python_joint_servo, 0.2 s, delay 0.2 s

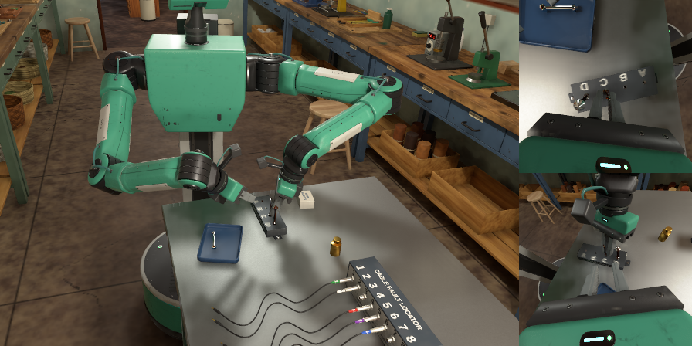R joints 61 1 -47 74 -86 96 -62, 564 141 138, -45 62 -64, 80 60 0, 26. L joints 94 58 -105 114 -80 65 -49, 508 227 47, -5 -31 -95, -98 19 -1, 11. Torso joints 604. Camera 1544 65 792, -85 9 -51, 9 100 4
right.servo_j([1.061, 0.018, -0.825, 1.286, -1.505, 1.673, -1.087])
right.gripper.move(0.026)
left.servo_j([1.639, 1.015, -1.837, 1.997, -1.391, 1.142, -0.856])
left.gripper.move(0.011)
torso.move(0.604)

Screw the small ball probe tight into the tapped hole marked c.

right.servo_j([0.989, -0.030, -0.866, 1.304, -1.584, 1.614, -1.088])
right.gripper.move(0.020)
left.servo_j([1.565, 1.187, -1.832, 2.108, -1.462, 0.804, -0.479])
torso.move(0.606)
